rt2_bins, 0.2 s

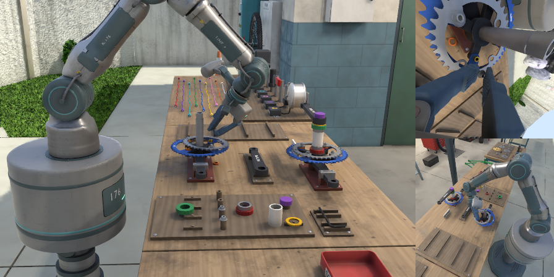R 423 203 97, -56 24 -79, -73 30 61, 13. Base. Camera 756 -1114 513, -25 92 -32, 97 26 0

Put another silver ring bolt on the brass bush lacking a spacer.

0 127 125 128 128 128 128 229 128 128 128
